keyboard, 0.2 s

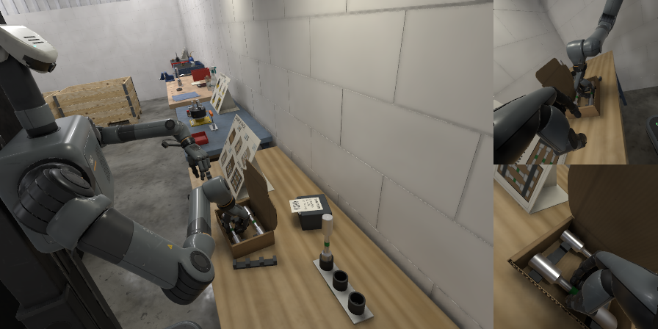R -141 698 776, -32 94 -11, 84 34 42, 19, tips 17 29 124, 25 64 125, 6 65 124, -13 40 66. L -271 566 983, 4 98 -21, -76 17 63, 17, tips 16 -24 123, 26 -70 125, 6 -44 75, -13 -40 66. Base. Camera 1548, -6 48 88, 99 13 0

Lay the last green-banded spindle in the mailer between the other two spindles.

R> d7 r31 w1 L> x1
